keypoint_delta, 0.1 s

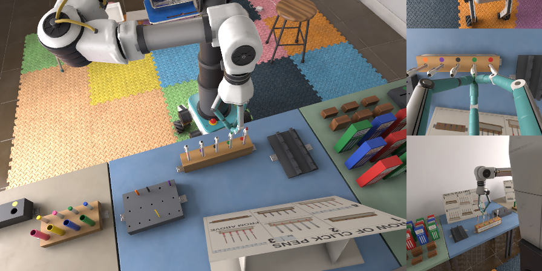R 60 620 423, 0 100 0, 97 0 -22, 2, tips 0 -8 199, 7 4 200, -5 3 200. Camera 1556, -4 84 54, 100 4 0

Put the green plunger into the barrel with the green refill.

R499512503506501494498501496t500502500i497498499m504498499
